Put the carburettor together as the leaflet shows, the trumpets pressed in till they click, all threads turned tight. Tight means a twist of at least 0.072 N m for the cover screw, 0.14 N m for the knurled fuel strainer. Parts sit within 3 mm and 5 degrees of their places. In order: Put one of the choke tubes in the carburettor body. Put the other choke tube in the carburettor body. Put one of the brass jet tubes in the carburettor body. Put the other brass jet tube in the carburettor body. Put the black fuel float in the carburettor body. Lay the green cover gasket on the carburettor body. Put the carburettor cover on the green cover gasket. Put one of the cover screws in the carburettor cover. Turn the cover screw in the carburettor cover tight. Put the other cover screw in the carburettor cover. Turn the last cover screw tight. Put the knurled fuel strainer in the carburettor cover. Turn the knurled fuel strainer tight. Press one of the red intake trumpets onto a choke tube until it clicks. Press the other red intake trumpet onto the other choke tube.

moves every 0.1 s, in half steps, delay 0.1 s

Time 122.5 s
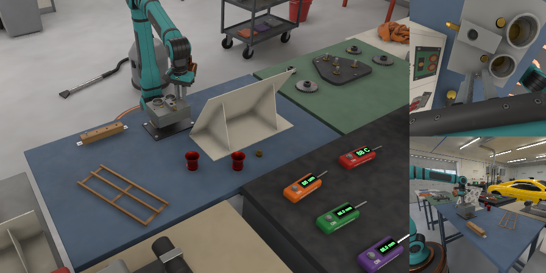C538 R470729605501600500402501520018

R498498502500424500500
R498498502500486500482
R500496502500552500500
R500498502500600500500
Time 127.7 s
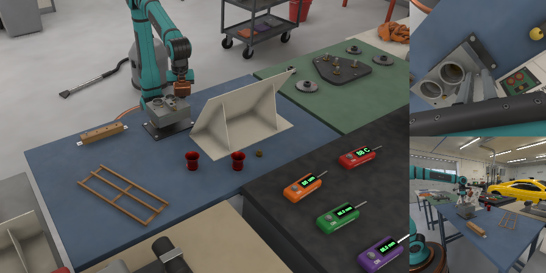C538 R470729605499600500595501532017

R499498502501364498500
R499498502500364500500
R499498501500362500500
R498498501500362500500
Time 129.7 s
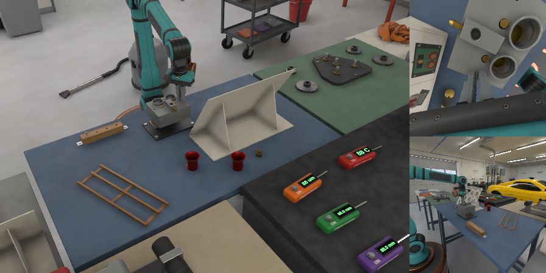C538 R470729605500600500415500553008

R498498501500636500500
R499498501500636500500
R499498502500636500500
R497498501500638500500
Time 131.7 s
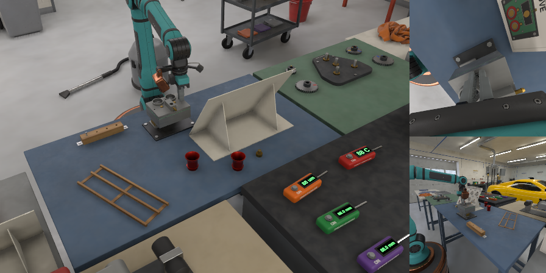C538 R470729605500600500514500401008

R500498502500638500500
R500498502500638500500
R501498502500634500500
R499498503500600500500
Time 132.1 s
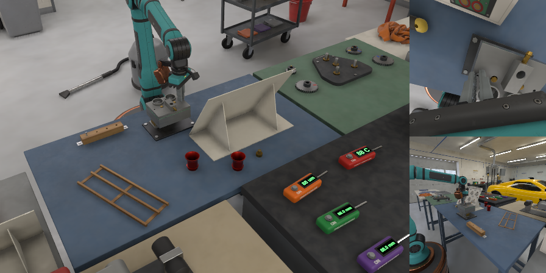C538 R470729605500600500439500421008

R500498503500558500500
hold
hold
hold
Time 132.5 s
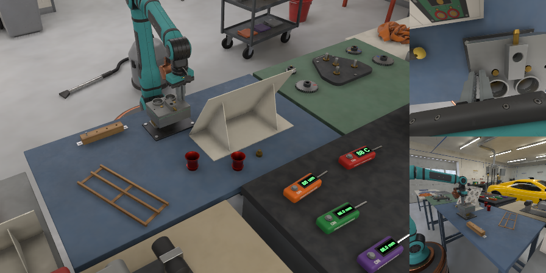C538 R470729605500600500421500439008

hold
R499498502500454500510
R499498502500410500500
R499498502500376500500
R498498501500366500500
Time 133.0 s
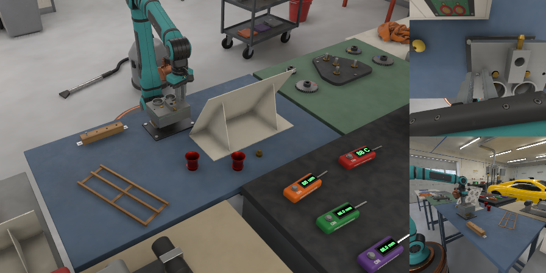C538 R470729605500600500442500418018

R499498503500364500500
R501498502500364500500
R500498502500364500500
R500498502500362500500
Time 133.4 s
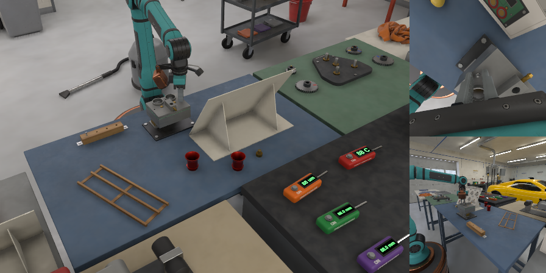C538 R470729605500600500518500402018

R499496502500362500500
R499496502500362500500
R499498502500364500500
R498498501500364500500
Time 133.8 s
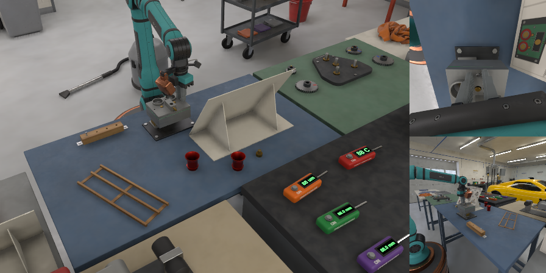C538 R470729605499600500584501445018

R498498501499364498500
R499498502499362498500
R498498502500362498500
R500498502500362500500
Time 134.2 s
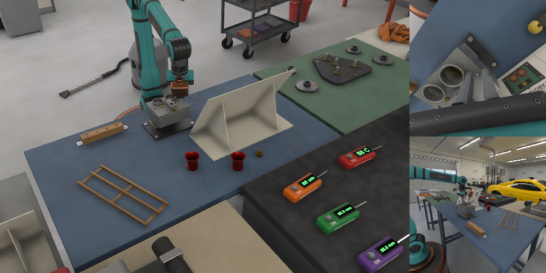C538 R470729605500600500598500522018

R499498502500364500500
R499498502500364500500
R499498501500364500500
R498498501500364500500
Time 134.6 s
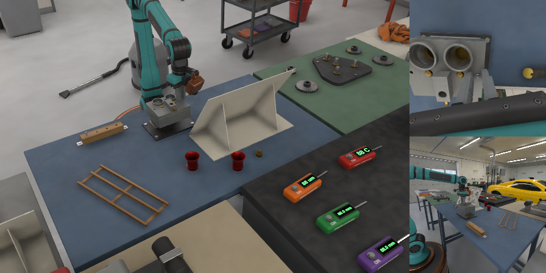C538 R470729605500600500552500586018

R501498502500362500500
R500498502500362500500
R500498502502362500500
R498498502502364500500
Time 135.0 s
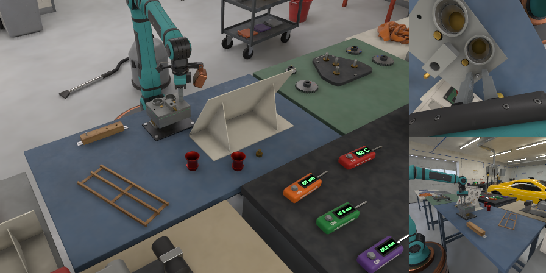C538 R470729605500600499474501597018

R499498502500364500500
R499498502500364500500
R500498503500362500500
R500498503500362500500
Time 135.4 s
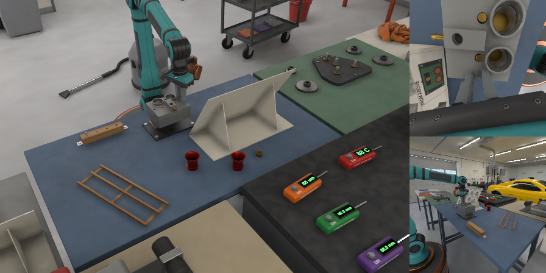C538 R470729605500600500413500549018

R499498503500384500500
R498498502500426500500
R500498500500486500482
R500498500500552500500
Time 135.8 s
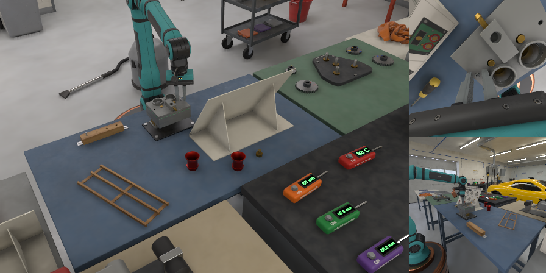C538 R470729605501600500400501490017

R500498502500600502500
R498498500500628500500
R498498500500636500500
R498498501500638500500
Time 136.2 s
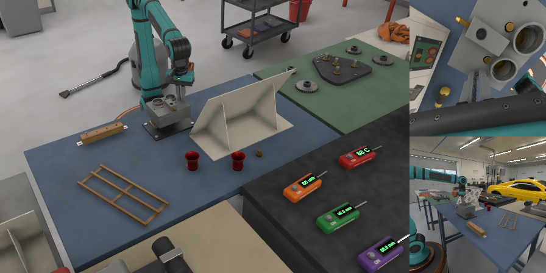C538 R470729605500600500410500543008

R498498501500638500500
R499498501500638500500
R497498500500638500500
R497498501500636500500
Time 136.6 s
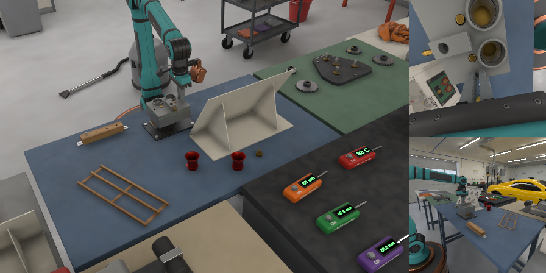C538 R470729605500600500469500595008

R498498502498636502500
R498498502498636502500
R496498503498638502500
R497498503500638500500
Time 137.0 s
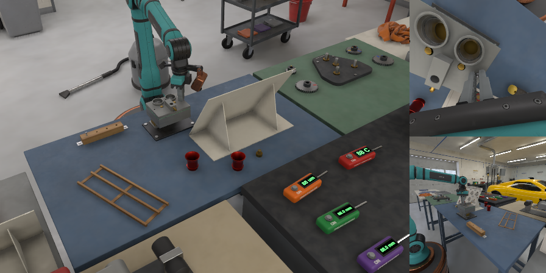C538 R470729605500600500546500589008

R497498502500638500500
R497498503500638500500
R498498503499638502500
R499498504499638502500
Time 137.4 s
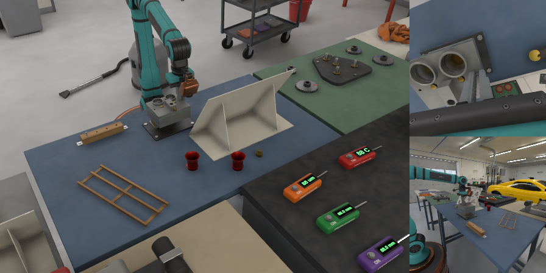C538 R470729605500600500596500528008

R497498504500636502500
R498498504500636500500
R499498504500636500500
R499498503500638500500
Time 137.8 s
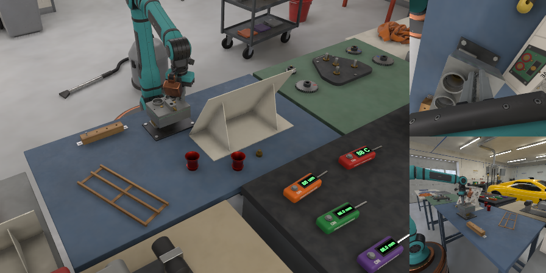C538 R470730605500600500587500451008

R500498503500638500500
R499498504501638501500
R500498504502636501500
R499498504500636500500
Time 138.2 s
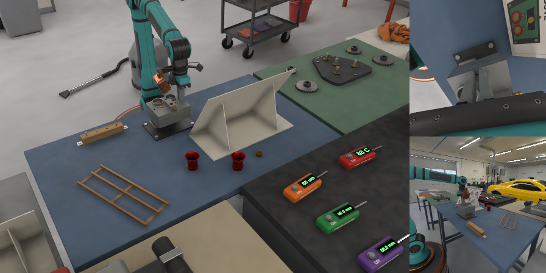C538 R470730605500600500524500403008

R500498502500636500500
R500498502500638500500
R500498502502634500500
R501498502502602499500
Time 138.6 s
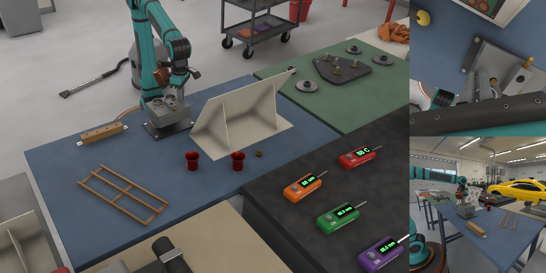C538 R470730605500600500447500415008

hold
R499498501499522499500
hold
hold
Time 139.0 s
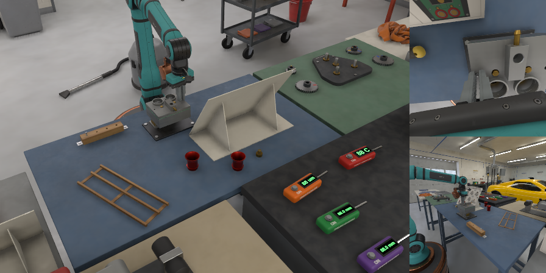C538 R470730605500600500421500438008

R499498502500500500500
R499498502500484500510
R499498502500442500500
R499498502500402500500
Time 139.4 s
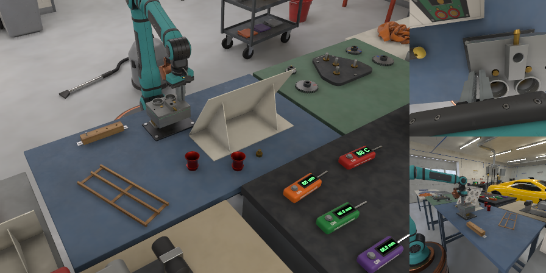C538 R470730605500600500424500435018

R500498503500374500500
R500498503500366500500
R501498502500364500500
R500496502500364500500
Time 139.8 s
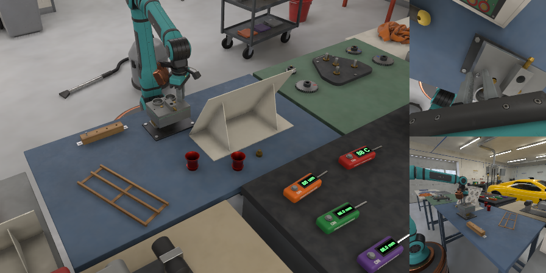C538 R470730605500600501485501401018

R500498502500364500500
R500498502500362500500
R499498502498362499500
R499498502498364499500
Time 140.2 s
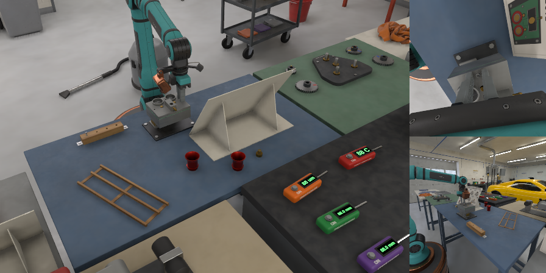C538 R470730605500600501561501420018

R499498501499364499500
R498498501500364500500
R498498501500364500500
R498498502500364500500
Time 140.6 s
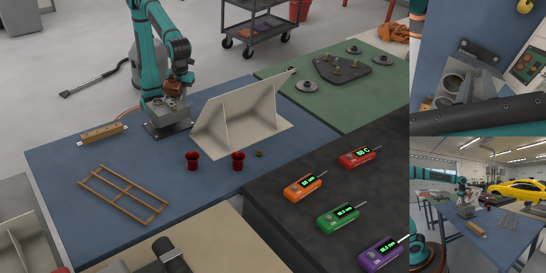C538 R470730605500600500599500488018

R498498502500364500500
R500496502500362500500
R499498502500362500500
R499498502500362500500
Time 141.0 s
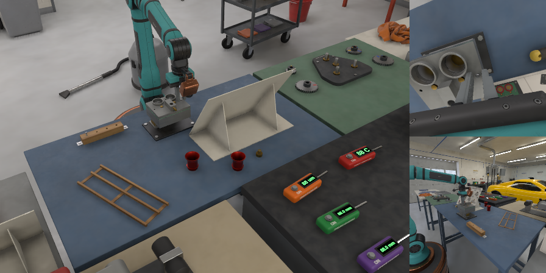C538 R470730605499600500577501563018

R499498501501364499500
R498498501502364499500
R499498503502364499500
R500498502500364500500
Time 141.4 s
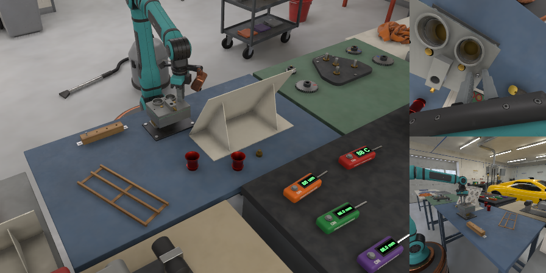C538 R470730605500600500508500600018

R500498502500364500500
R500498502500364500500
R499498502500362500500
R499498502500362500500
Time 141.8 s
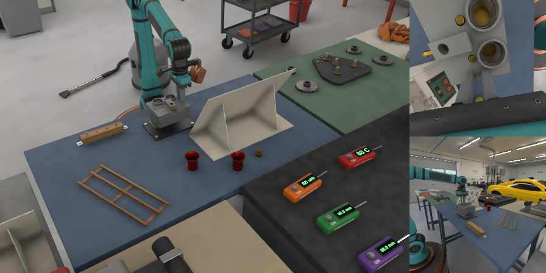C538 R470730605500600500434500575018

R499498501500364500500
R499498503500366500500
R501498502500396500500
R500498502500438500500
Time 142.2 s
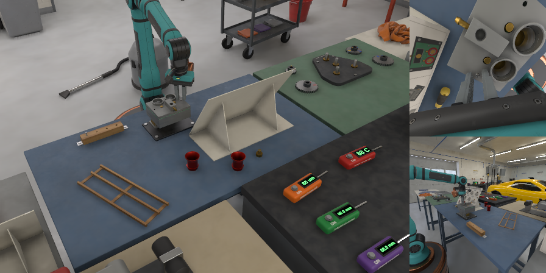C538 R470730605501600500400501506018

hold
hold
hold
hold
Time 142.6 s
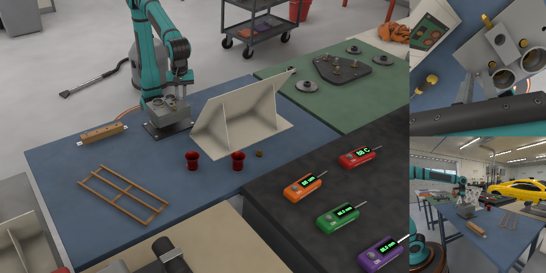C538 R470730605501600500401501488018

R500496502500544502482
R500496502500590502500
R500496502500624502500
R500496502500634500500
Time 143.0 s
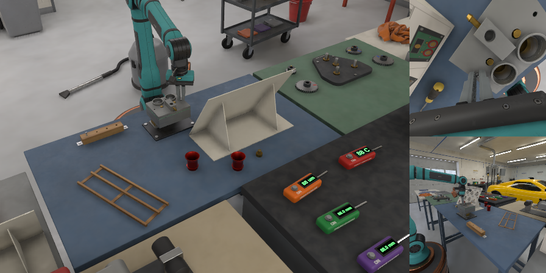C538 R470729605499600500404499528007

R499496502499636498500
R498498501499636498500
R498498501499638498500
R499498502500638500500
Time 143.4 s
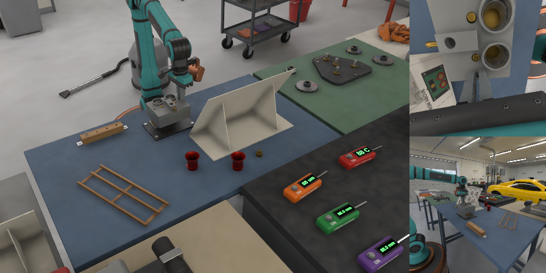C538 R470729605500600500453500588007

R499498502500638500500
R499498502500636500500
R500498502500636500500
R498498502500636500500
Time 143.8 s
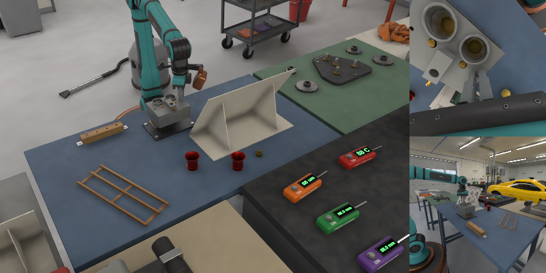C538 R470729605500600501531499595007

R499498503498636501500
R499498503498636501500
R500498503498638501500
R499498502500638500500
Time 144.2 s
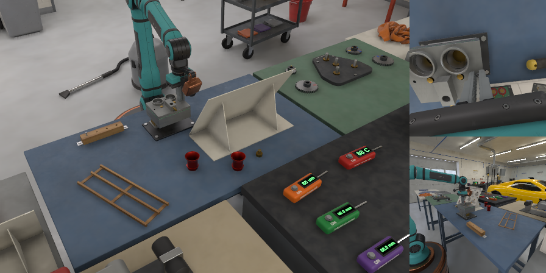C538 R470730605500600500590500544007

R499498502500638500500
R500498502500636500500
R500498502500636500500
R500498502500636500500
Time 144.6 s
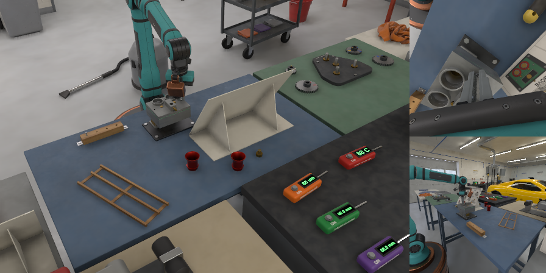C538 R470730605500600500594500466007

R499498503500636500500
R499498503500638500500
R500498503500638500500
R500498503500638500500
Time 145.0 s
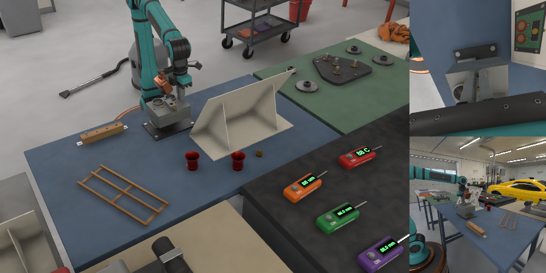C538 R470730605500600499540499409007

R499498502500636500500
R500498502500636500500
R500498502502636500500
R500498502502636500500
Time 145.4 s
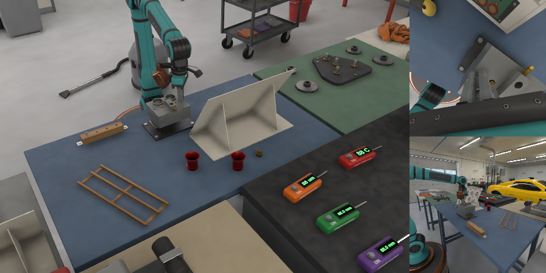C538 R470730605500600499463499407007

R501498502500618500500
R499498503500576500500
R499498501500478500500
hold
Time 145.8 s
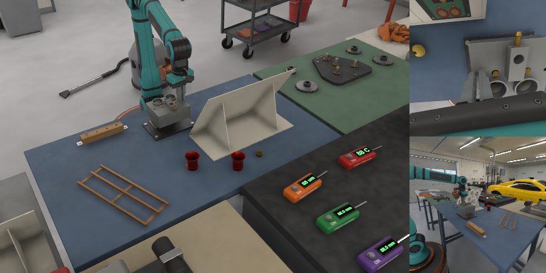C538 R470730605500600500426500433007

hold
hold
hold
R500498503499460498510
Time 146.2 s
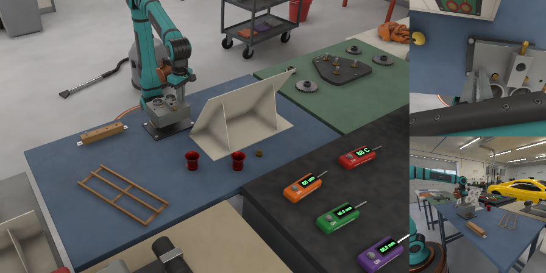C538 R470730605500600500438500421007

R501498502499422498500
R501498502499394498500
R501498502500386500500
R499498503500384500500
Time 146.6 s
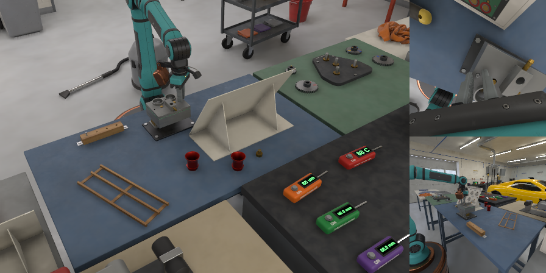C538 R470730605500600500485500401017

R498498502500384500500
R498498502500384500500
R500498502498390500500
R499498502498422499500
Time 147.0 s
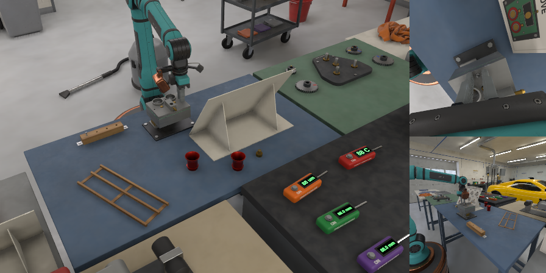C538 R470730605500600500550500413017

hold
R499498502500486500500
hold
hold
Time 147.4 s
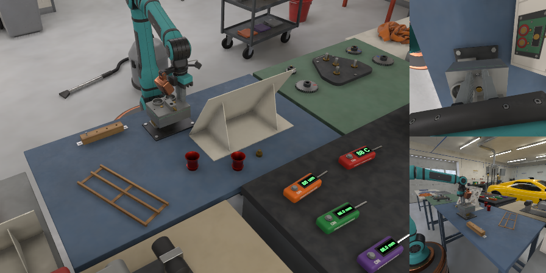C538 R470730605500600500565500424017

hold
R500498503500528500483
R500498503500556500500
R499498502499576502500
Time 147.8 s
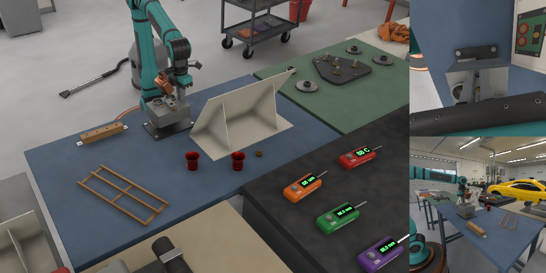C538 R470730605500600500555500416008

R499498502499582502500
R499498502500582500500
R499498502500584500500
R500498502500584500500
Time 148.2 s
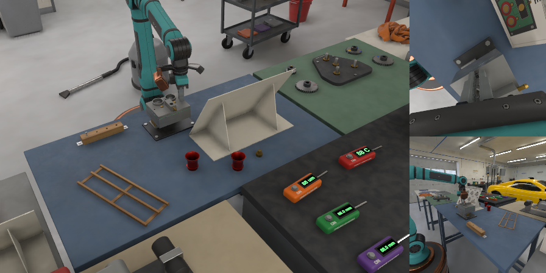C538 R470730605500600500510500400007

R500498502500580500500
R500498502500556500500
hold
hold
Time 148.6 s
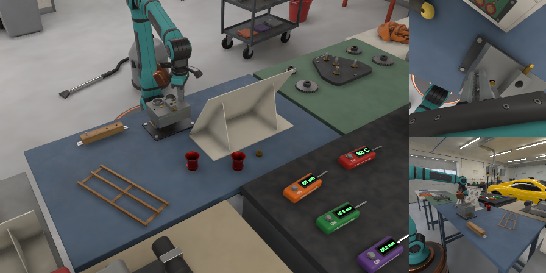C538 R470730605500600500474500403007

hold
hold
R499498502500502500510
hold
hold
